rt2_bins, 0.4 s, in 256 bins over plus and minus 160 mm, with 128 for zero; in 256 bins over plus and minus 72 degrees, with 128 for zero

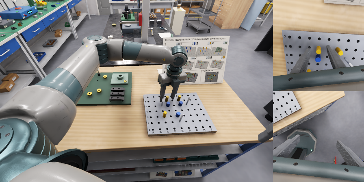R 453 -261 223, 0 0 -100, 0 -100 0, 128. L 618 136 49, 0 0 -100, 72 -70 0, 56. Base. Head 31 45. Camera 126 41 577, 60 36 -71, 51 -86 0

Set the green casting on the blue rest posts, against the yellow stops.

0 128 128 128 128 128 128 0 129 142 154 129 127 130 143 128 128 128 128 128
